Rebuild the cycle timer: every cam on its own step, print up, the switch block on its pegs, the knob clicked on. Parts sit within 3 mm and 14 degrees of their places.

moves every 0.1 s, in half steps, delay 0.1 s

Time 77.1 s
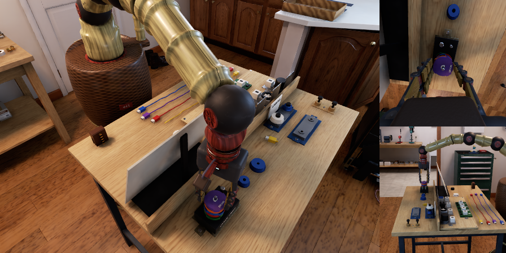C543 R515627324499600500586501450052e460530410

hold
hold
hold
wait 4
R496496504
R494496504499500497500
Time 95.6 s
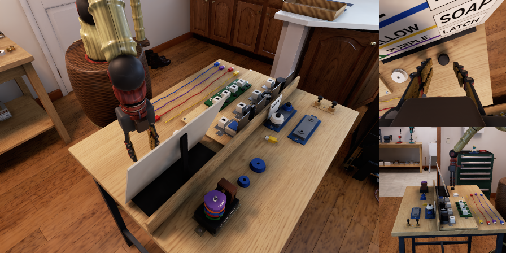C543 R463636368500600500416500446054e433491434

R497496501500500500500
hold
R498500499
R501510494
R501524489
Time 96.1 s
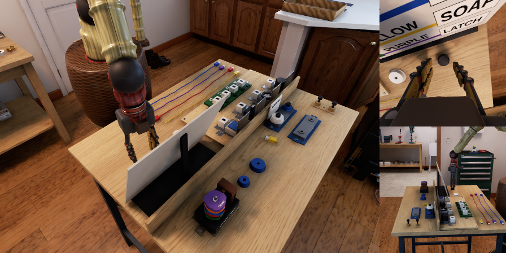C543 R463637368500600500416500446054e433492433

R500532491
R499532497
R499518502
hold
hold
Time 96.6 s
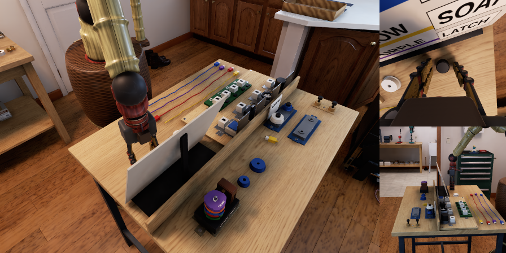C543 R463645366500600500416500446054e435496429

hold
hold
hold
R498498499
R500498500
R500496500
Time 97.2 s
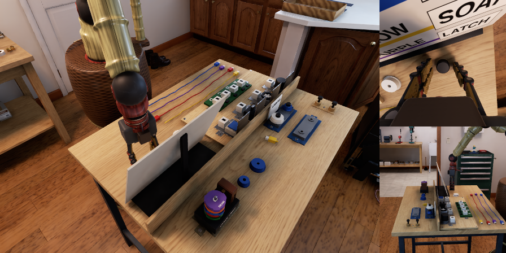C543 R464644366500600500416500446054e435496429

hold
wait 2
R497498501500500500466
hold
hold
R499496502
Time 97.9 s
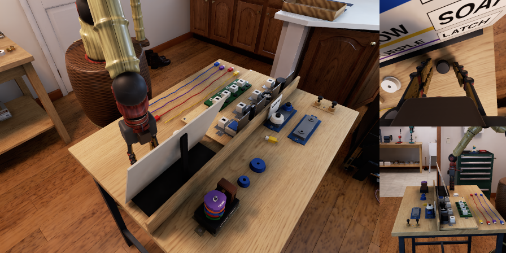C543 R464645366500600500416500446051e435496429

hold
hold
hold
hold
hold
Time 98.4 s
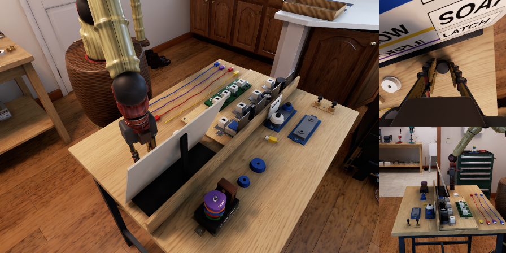C543 R464644366500600500416500446032e435496429

hold
hold
hold
R497476501500496500500
R498450499500490500500
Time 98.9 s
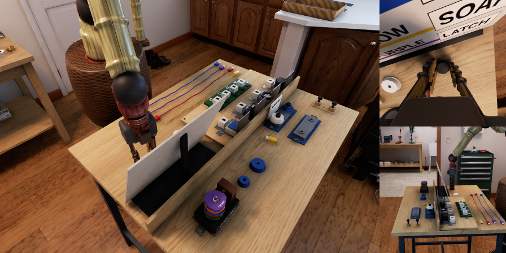C543 R464644366500600500416500446032e435495430

R501418498500478500500
R503400499500466500500
R506386496500460500500
R512382490500458500500
R516382486502456501500
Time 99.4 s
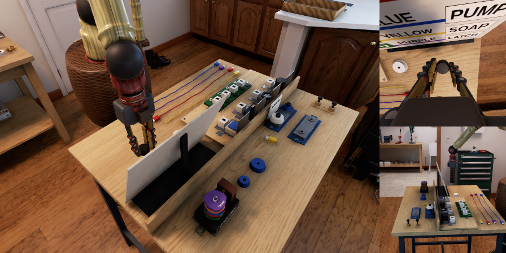C543 R465620365500600499434499425032e430483441

R521384481502456501500
R528388476503458499500
R536390469501458498500
R544396462500456500500
R553404457500456500500
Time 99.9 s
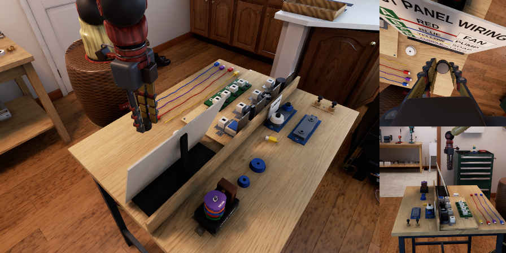C543 R472593360500600500464500407032e430478445

R565420448500458500500
R574436439500458500500
R582462432500456500500
R585488429499456497500
R584520431499456497500
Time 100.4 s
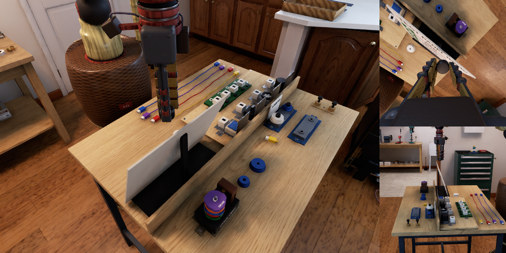C543 R492573343499600501508501400032e443489431

R578546434499458497500
R567572444498458499500
R557588455498456499500
R544602466499456497500
R531608475497458496500
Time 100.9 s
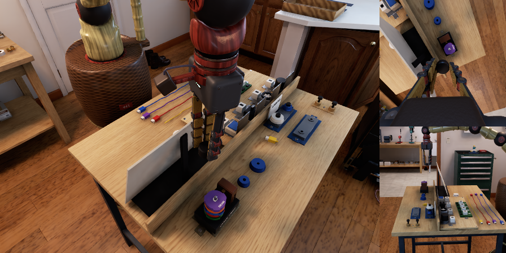C543 R511590327499600501547501412032e456514415

R517610484497460496500
R509602491499462497500
R504582497498472499500
R500558500498482499500
R499526502
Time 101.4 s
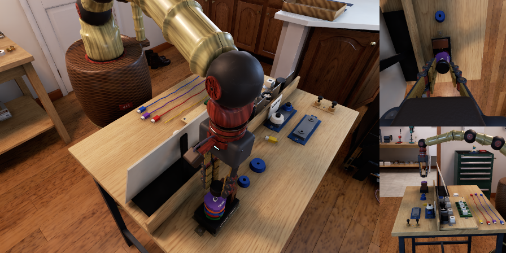C543 R516615323500600500572500431032e460526411

R496506503
hold
hold
hold
R496498503500498500500
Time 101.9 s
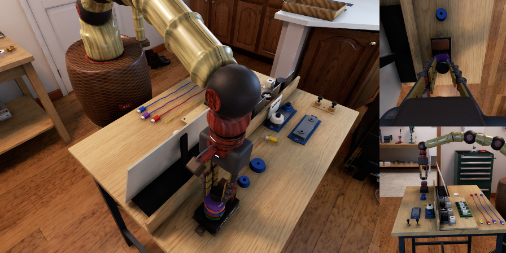C543 R516618323500600500574500432032e460527411

hold
R496502504
R495504506
R496506504
R496504503
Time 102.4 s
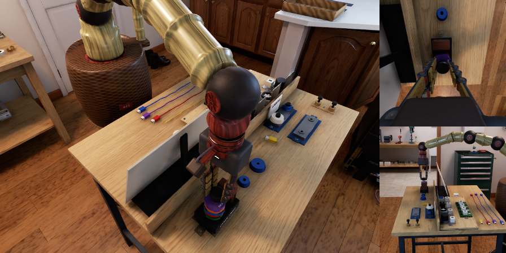C543 R516619324500600500574500433032e460527411

R495506502
R495506502
R496506503
R496510503
R496514503
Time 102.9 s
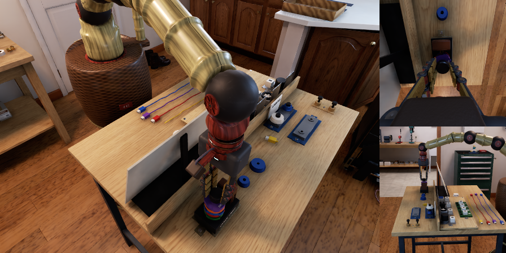C543 R516620324500600500574500433032e460528411

R497498501
hold
hold
hold
hold
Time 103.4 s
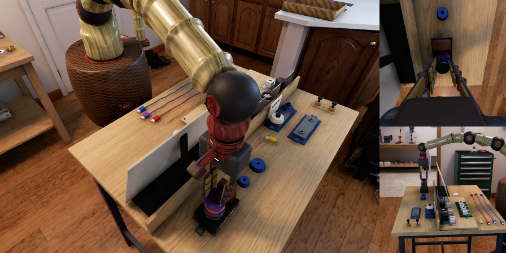C543 R516620324499600500574501433032e460528411

hold
hold
R496500503
R496502503
hold
R497504501
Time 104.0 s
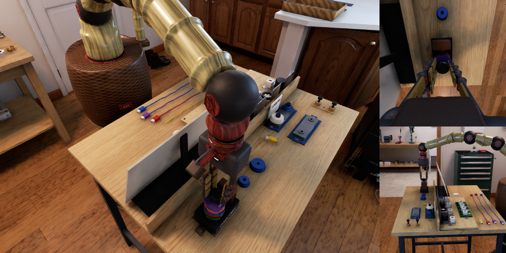C543 R516620324500600500574500433032e460528411

hold
R496506503
hold
hold
R498504504
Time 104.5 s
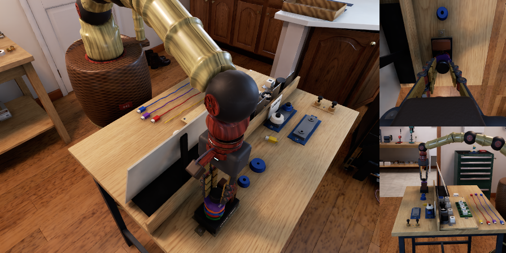C543 R516620324500600500574500433032e460528411

R499506502
R497506501
hold
R498504499
R496504500
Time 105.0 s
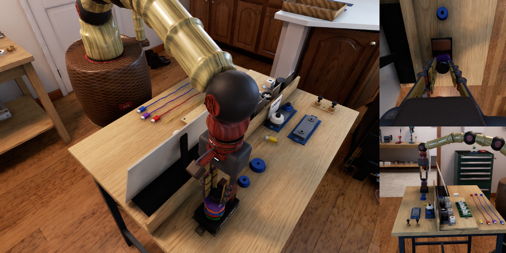C543 R516620324499600500574501433032e460529410

R493504501
hold
R495504502
R496504504
R493506505
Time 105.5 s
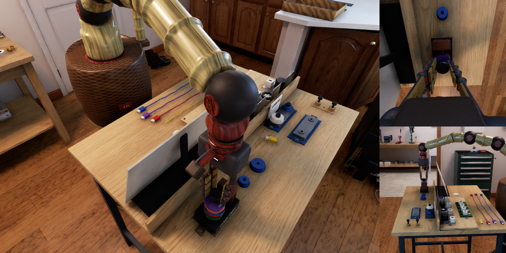C543 R515620324500600500574500433032e460528411

R495504506
R497504505
R498502504
R497498501
R496500503
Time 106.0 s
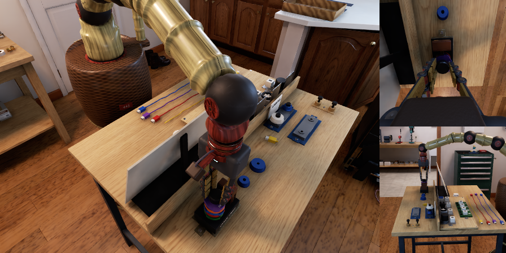C543 R515622324500600500574500433032e460528411

R496504503
R496506503
R496506503
R496508503
R496510503498500499500
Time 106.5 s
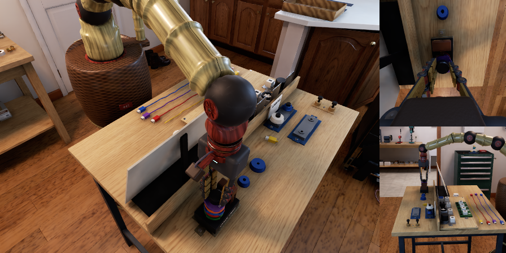C543 R515623324500600499574500433032e460528411

hold
hold
hold
hold
hold
R497496501
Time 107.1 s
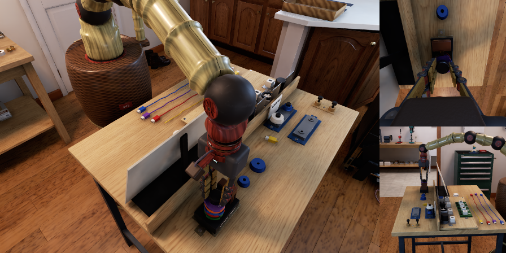C543 R515623324500600499574499433032e460528411

hold
hold
hold
hold
R497498501
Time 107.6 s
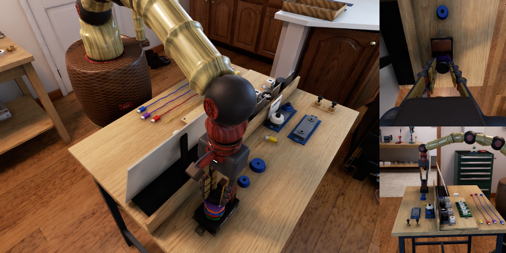C543 R515623324500600499574499433032e460527411

R497502501
R497506501
R497508501
R497512501
R497516501
R497520501
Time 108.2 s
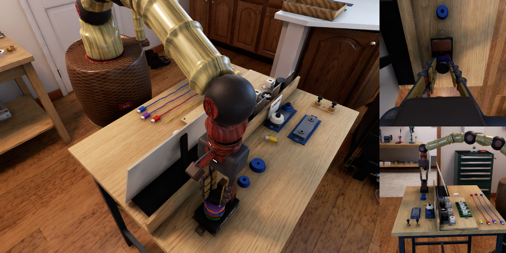C543 R515623324500600499574499433032e460528411

R497524501
R497528501
R496532503
R497534501
hold
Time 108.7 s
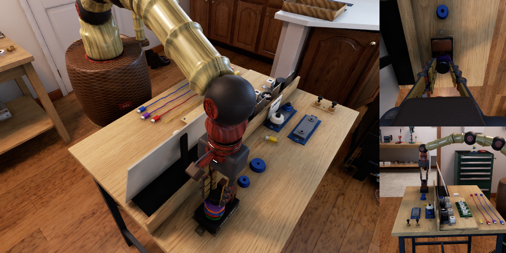C543 R515623324500600498574499433032e460530410

hold
R497524501
R497514501
R497506501
R497500501
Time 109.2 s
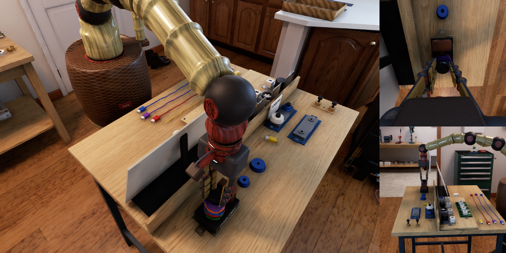C543 R515623324500600499574500433032e460529411

R497496501
R497494501
R497492501
hold
hold
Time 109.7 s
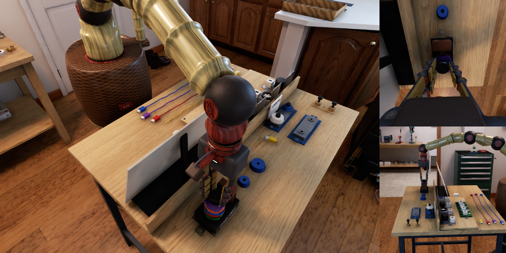C543 R515623324500600499574500433032e460528411

R496494504
R496494503500500500500
hold
hold
R496494503500500500514
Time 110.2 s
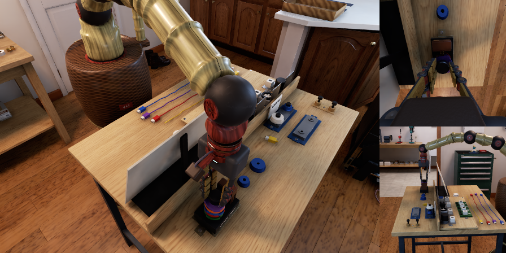C543 R515623324500600499574500433032e460527411

hold
hold
hold
hold
hold
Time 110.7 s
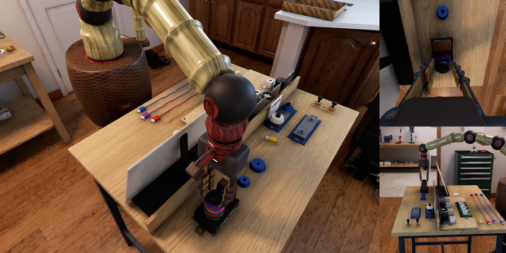C543 R515623324500600499574500433046e460527411

hold
hold
hold
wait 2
R494496504
hold
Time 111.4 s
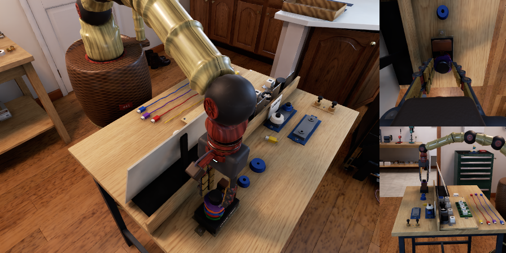C543 R515623324500600499574500433046e460527411

hold
hold
R496476503501500498529
R497452501
R497428501
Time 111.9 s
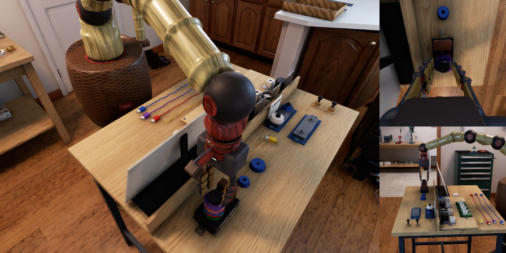C543 R515620324500600499574499433046e459526412

R496420503
R499414502
R497418501
R496434503
R496450503
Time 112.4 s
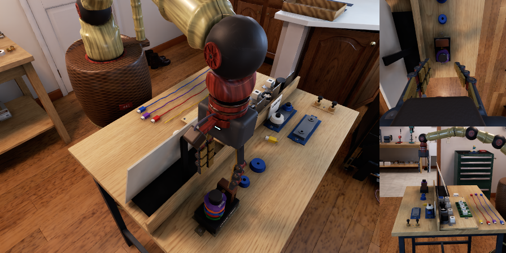C543 R515599324500600499574499433065e458519414

R496474503
R496490503
hold
hold
hold
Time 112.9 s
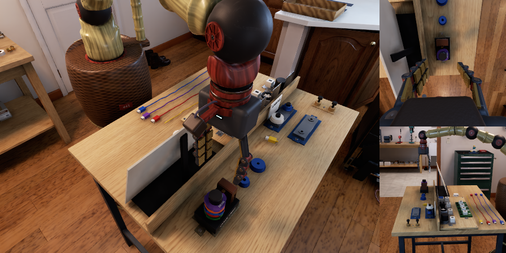C543 R515595324500600499574499433075e458518414

hold
hold
hold
hold
hold
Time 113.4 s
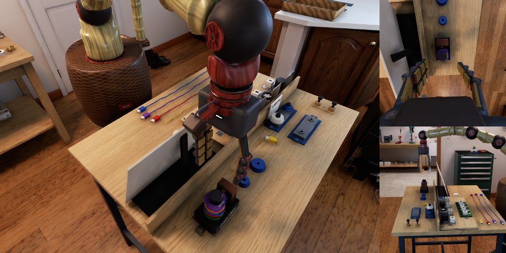C543 R515595324500600499574499433075e458518414

hold
hold
hold
hold
hold
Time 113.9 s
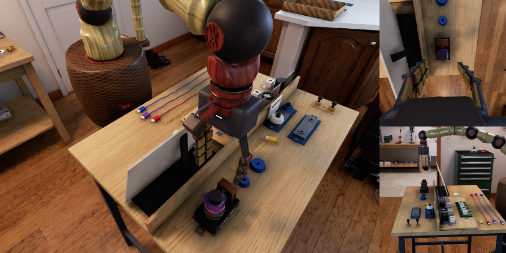C543 R515595324500600499574499433075e458518414

done
